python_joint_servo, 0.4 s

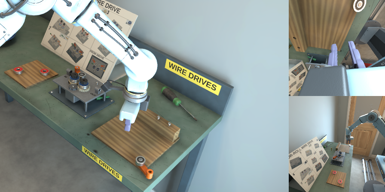R joints 12 44 -17 92 1 55 14, 576 -213 101, -1 1 -100, -90 -44 1, 27. Torso joints 520. Base. Camera -2 -619 707, 68 44 -59, 62 -77 14
arm.servo_j([0.209, 0.768, -0.288, 1.603, 0.024, 0.963, 0.243])
arm.gripper.move(0.027)
torso.move(0.520)
base.move(0.000, 0.000, 0.000)

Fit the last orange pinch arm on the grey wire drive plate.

arm.servo_j([0.383, 0.845, -0.292, 1.546, 0.057, 0.938, 0.161])
